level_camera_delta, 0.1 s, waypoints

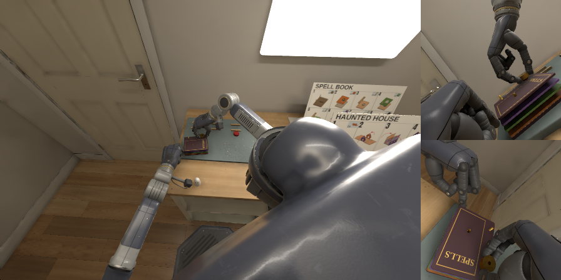R -40 557 468, 1 100 0, -99 1 12, 16, tips 15 31 124, 24 62 125, 6 63 125, -10 40 59, -21 40 53. L -140 576 384, 10 74 66, -11 67 -74, 0, tips 21 -44 80, 18 -48 124, 6 -43 74, -10 -40 66, -22 -39 60. Base. Head -41 52. Camera 628, 0 79 62, 100 0 0

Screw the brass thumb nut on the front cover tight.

R499500498500550500485t501514496i499495498m500493497r500501497l500501498 L500500500500499500501t501499501i499499500m500500500r500500500l500500501 B500500500 E504500
